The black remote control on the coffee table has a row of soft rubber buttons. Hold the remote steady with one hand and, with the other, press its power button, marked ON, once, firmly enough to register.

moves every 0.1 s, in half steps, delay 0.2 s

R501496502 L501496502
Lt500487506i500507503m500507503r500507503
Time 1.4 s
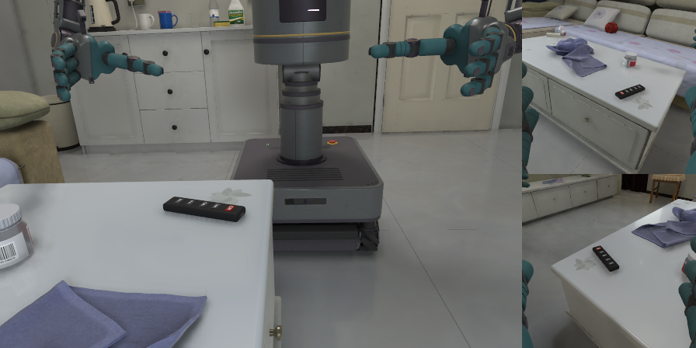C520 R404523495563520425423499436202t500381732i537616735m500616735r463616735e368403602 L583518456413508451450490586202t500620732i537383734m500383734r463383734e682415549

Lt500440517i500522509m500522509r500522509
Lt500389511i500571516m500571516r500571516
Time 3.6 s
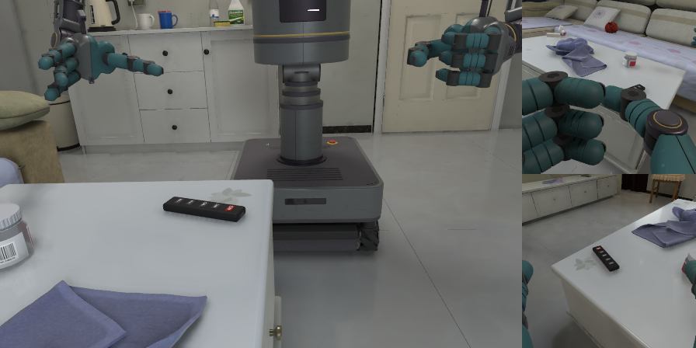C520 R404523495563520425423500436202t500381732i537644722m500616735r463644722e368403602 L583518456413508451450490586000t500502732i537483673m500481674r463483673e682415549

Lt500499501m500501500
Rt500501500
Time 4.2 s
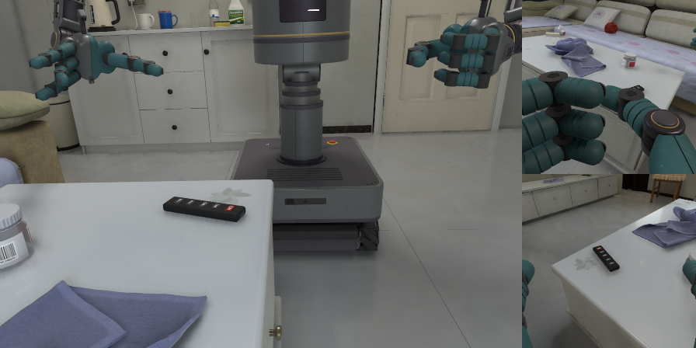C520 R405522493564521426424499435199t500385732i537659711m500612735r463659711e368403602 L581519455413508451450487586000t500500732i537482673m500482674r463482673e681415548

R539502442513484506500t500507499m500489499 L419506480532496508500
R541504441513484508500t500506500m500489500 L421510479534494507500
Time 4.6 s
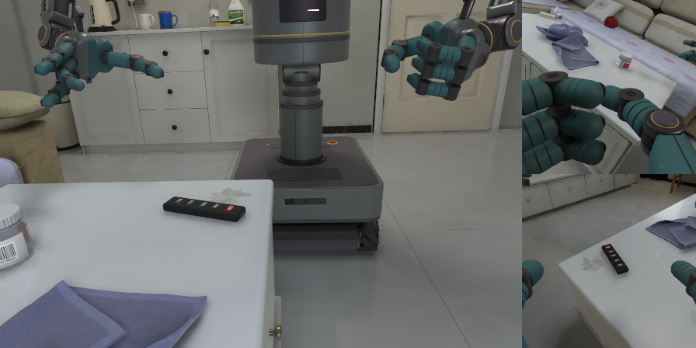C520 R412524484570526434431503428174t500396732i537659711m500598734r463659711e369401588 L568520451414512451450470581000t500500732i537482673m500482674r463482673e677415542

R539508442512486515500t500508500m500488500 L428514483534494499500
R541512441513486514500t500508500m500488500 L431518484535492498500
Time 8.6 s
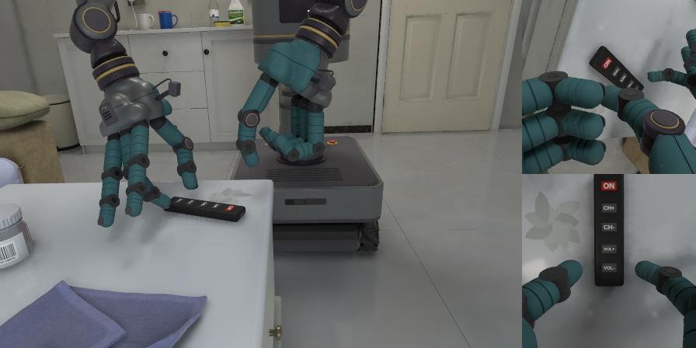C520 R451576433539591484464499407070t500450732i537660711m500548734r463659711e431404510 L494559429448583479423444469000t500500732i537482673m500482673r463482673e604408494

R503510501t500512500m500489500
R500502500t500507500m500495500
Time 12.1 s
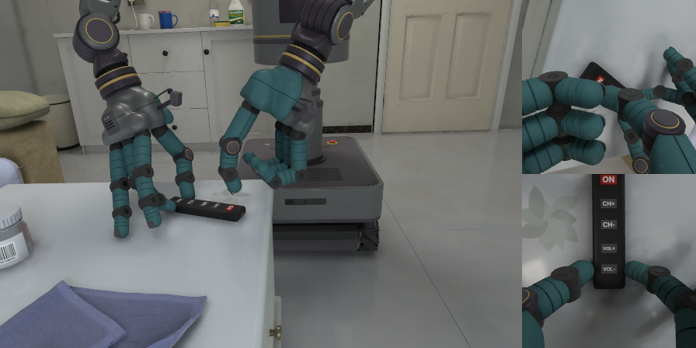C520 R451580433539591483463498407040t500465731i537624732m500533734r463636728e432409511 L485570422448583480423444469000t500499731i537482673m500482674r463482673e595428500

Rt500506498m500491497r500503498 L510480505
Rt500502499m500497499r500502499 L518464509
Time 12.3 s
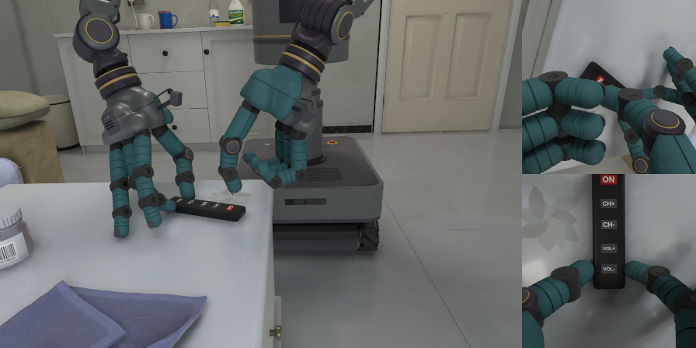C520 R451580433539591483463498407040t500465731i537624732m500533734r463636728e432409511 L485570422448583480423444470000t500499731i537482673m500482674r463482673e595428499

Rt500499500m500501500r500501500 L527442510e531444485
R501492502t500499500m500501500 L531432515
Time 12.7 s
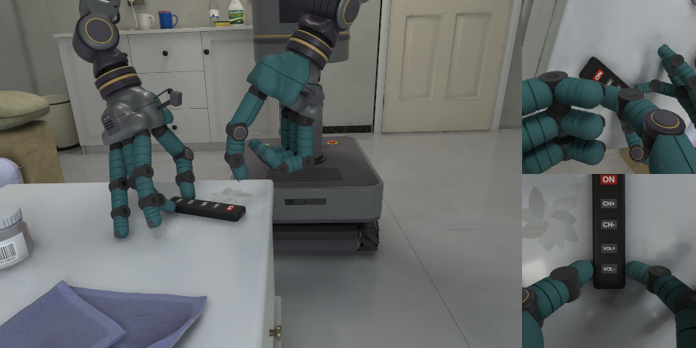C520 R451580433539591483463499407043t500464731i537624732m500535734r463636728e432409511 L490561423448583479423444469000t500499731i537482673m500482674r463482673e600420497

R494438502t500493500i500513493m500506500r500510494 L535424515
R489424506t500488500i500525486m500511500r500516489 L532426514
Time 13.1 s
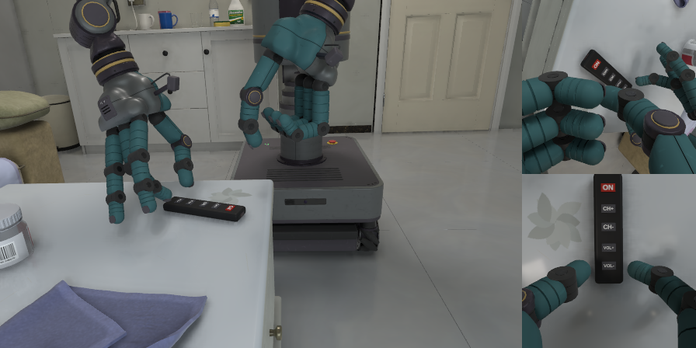C520 R450571433538591482463498407052t500459732i537631729m500539734r463641725e429401510 L497546426448583478423444469000t500499731i537482673m500482674r463482673e608401494

R478422510i500515488r500513489e492438503 L518460510
R474426511i500510492m500506500 L513470506500502500500
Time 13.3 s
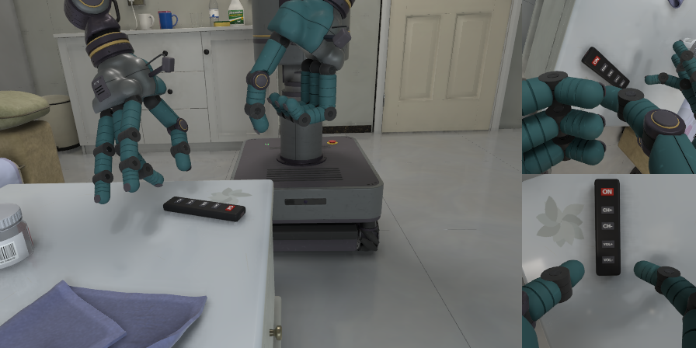C520 R449565434538591482463497407066t500452732i537647720m500546734r463650719e427392510 L500541427448583479423444469000t500499731i537482673m500482674r463482673e612393494

R476440510r500505496 L506482504
R482458510i500503498
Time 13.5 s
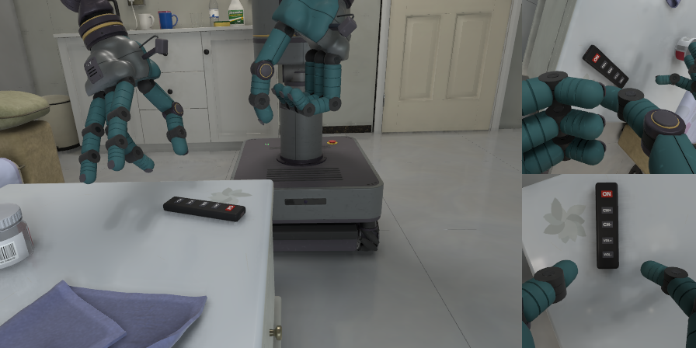C520 R446554435538591482462497407086t500442732i537660710m500557734r463661709e425383511 L502536428448583479423444469000t500499731i537482673m500482674r463482673e615389494

R492476507
hold
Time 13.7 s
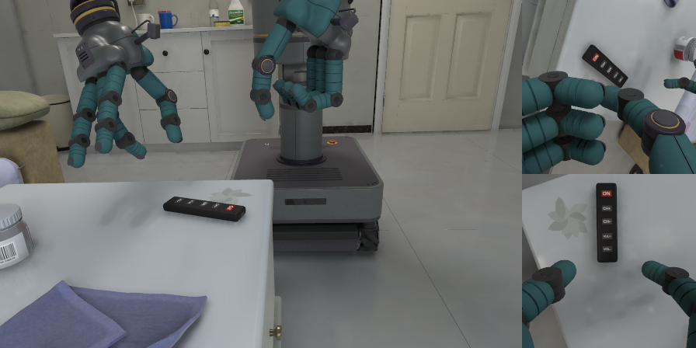C520 R444550436538591482463497407088t500441732i537663707m500557734r463663707e423377512 L503535428448583479423444470000t500499731i537482673m500482674r463482673e615388494

hold
R502496499
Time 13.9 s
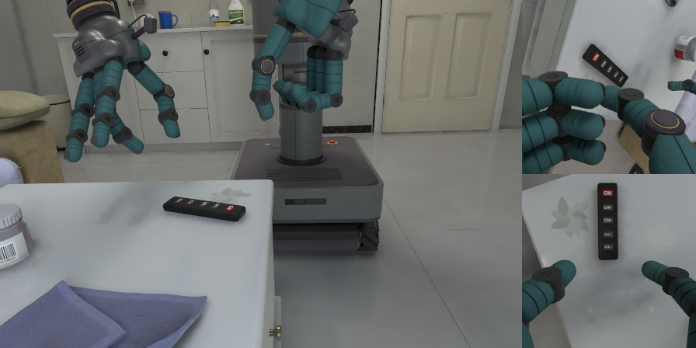C520 R443547437539591483463498407088t500440732i537664707m500557734r463664707e422375513 L502535428448583479423444470000t500499731i537482673m500482674r463482673e616388495

hold
hold
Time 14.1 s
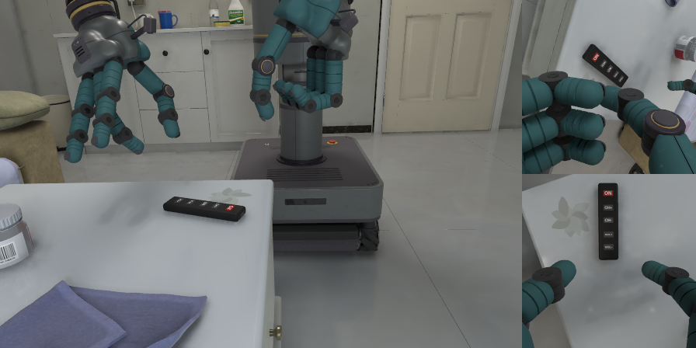C520 R443547437539591483463498407088t500440732i537664707m500557734r463664707e422375513 L502535428448583479423444470000t500499731i537482673m500482674r463482673e616388495

hold
R501496502
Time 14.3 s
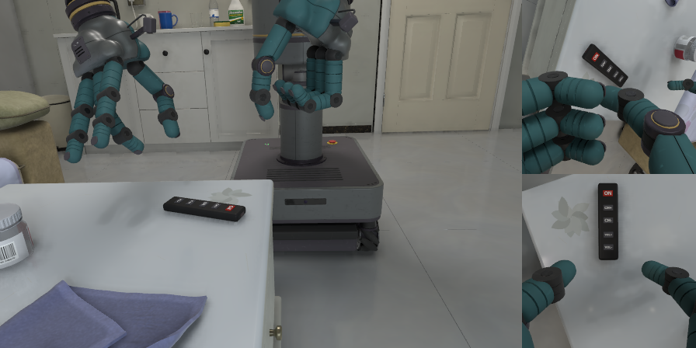C520 R443547437539591483463499407088t500440732i537664707m500557734r463664707e423375513 L502535428448583479423444470000t500499731i537482673m500482674r463482673e616388495

hold
hold
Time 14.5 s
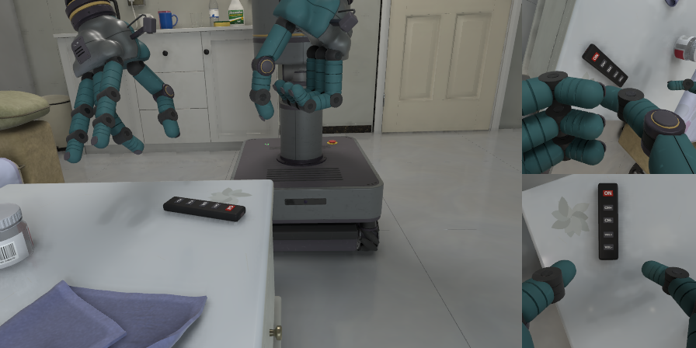C520 R443547437539591483463499407088t500440732i537664707m500557734r463664707e423375513 L502535428448583479423444470000t500499731i537482673m500482674r463482673e616388495

hold
hold
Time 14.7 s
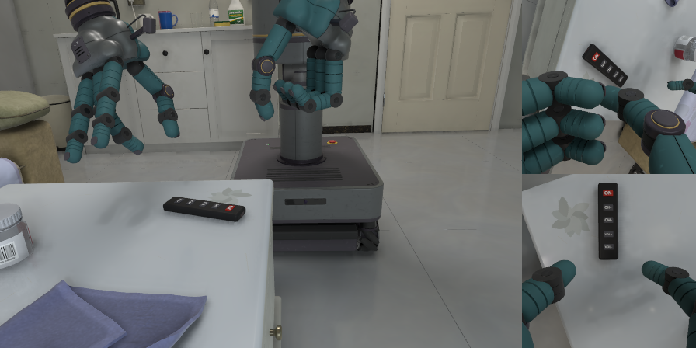C520 R442547437539591483463499407089t500440732i537664707m500557734r463664707e423375513 L502535428448583479423444470000t500499731i537482673m500482674r463482673e616388495

hold
hold
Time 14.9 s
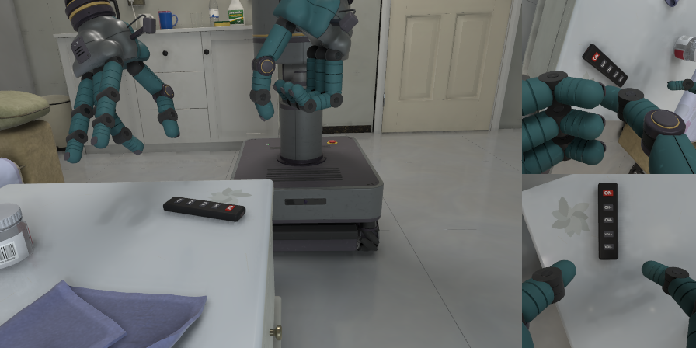C520 R442547437539591483463499407089t500440732i537664707m500557734r463664707e423375513 L502535428448583479423444470000t500499731i537482673m500482674r463482673e616388495

done
